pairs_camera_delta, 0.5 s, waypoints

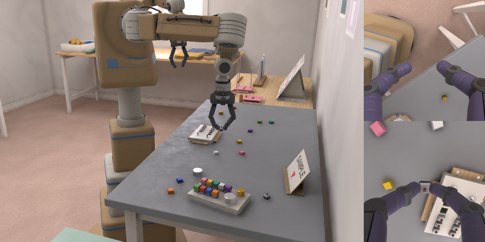R 155 21 1276, 1 94 34, -99 -3 13, 10, tips 0 -13 146, 0 14 147. L -16 -301 1756, 0 94 35, 83 -20 53, 32, tips 0 24 147, 0 -24 147. Base. Camera 1378, -1 -94 -34

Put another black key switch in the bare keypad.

R: position x=-32 y=-22 z=+81 rotation rx=+0.2 ry=+10.9 rz=+4.5 grip=-10 thumb thumb_x=+0 thumb_y=+4 thumb_z=-1 index index_x=+0 index_y=-5 index_z=-2 | L: position x=+0 y=+0 z=+1 rotation rx=-0.1 ry=+0.0 rz=+0.0 grip=+1 index index_x=+0 index_y=+0 index_z=+0 | base forward=+0 left=+0 turn_left=+0.0
